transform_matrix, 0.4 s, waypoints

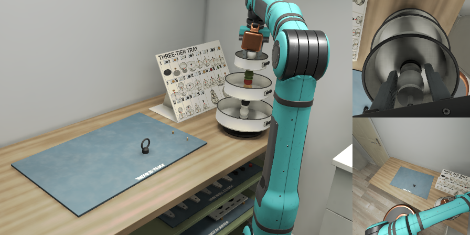R 630 -1 1055, 1 -1 -100, -21 -98 1, 42. Camera -835 310 1497, 90 -2 -43, 0 -100 4
matrix: 0.978 -0.208 0.009 0.630 -0.208 -0.978 -0.008 -0.001 0.011 0.006 -1.000 1.055; gripper: 0.042

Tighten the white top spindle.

matrix: 0.978 -0.208 0.008 0.631 -0.208 -0.978 -0.008 -0.001 0.009 0.006 -1.000 1.055; gripper: 0.000
